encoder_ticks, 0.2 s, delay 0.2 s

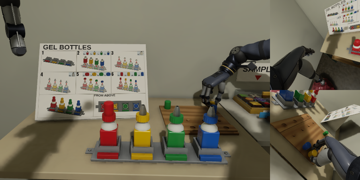R joints 99 79 -119 75 136 -57 -77, 489 -501 36, 0 0 -100, 59 81 0, 19, tips 16 29 124, 24 64 125, 7 63 126, -10 40 61, -21 40 55. L joints 100 53 -66 111 76 -97 53, 523 227 323, 0 0 -100, -100 0 0, 96, tips 15 12 123, 21 -106 124, 4 -106 125, -13 -107 122, -28 -104 102. Torso joints 587. Base. Camera 201 323 351, 62 -72 -31, -75 -66 2
3171,2950,698,2904,3590,1401,1169,19,16,29,124,24,64,125,7,63,126,-10,40,61,-21,40,55,3187,2651,1292,3306,2909,946,2656,96,15,12,123,21,-106,124,4,-106,125,-13,-107,122,-28,-104,102,587,0,0,2048

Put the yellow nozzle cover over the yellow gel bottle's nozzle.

3179,2954,702,2909,3581,1394,1180,5,16,40,121,23,60,123,6,57,123,-10,41,58,-21,40,52,3187,2652,1292,3307,2909,946,2656,96,15,12,123,21,-106,124,4,-106,125,-13,-107,122,-28,-104,102,587,0,0,2048
